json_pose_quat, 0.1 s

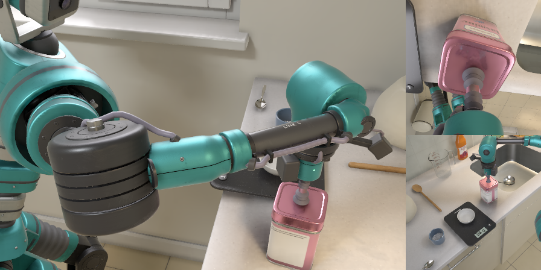R 323 -474 1019, 1 0 -100, -37 -93 0, 40. Camera -34 -770 1458, 43 69 -59, 85 -53 0
{"arm": {"position": [0.323, -0.474, 1.019], "rotation": [0.001, -0.982, 0.187, -0.004], "gripper": 0.040}}

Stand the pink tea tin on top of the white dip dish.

{"arm": {"position": [0.323, -0.474, 1.012], "rotation": [0.000, -0.982, 0.188, 0.001], "gripper": 0.000}}
